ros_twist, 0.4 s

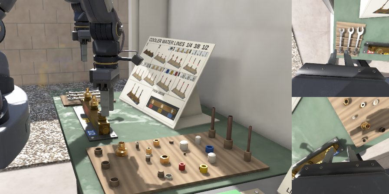R 386 -24 874, 0 0 -100, -47 -88 0, 43. L 409 492 950, 0 0 -100, 0 -100 0, 24. Base. Camera 195 -843 1131, 34 91 -26, 94 -35 1

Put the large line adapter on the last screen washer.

right_twist: {linear: {x: 0.005, y: -0.140, z: -0.038}, angular: {x: 0.02, y: 0.00, z: 0.69}}
right_gripper: {position: 0.043}
left_twist: {linear: {x: 0.000, y: 0.000, z: 0.000}, angular: {x: 0.00, y: 0.00, z: 0.00}}
left_gripper: {position: 0.024}
cmd_vel: {linear: {x: 0.000, y: 0.000}, angular: {z: 0.000}}
